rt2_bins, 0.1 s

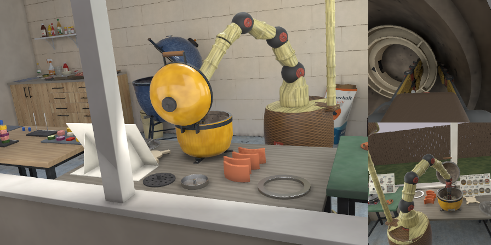R 624 -180 87, 7 2 -100, 92 40 7, 42. Base. Camera 1833 1170 671, -62 -74 -25, -75 66 -11

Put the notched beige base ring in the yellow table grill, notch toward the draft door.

0 128 128 126 128 128 128 192 128 128 128
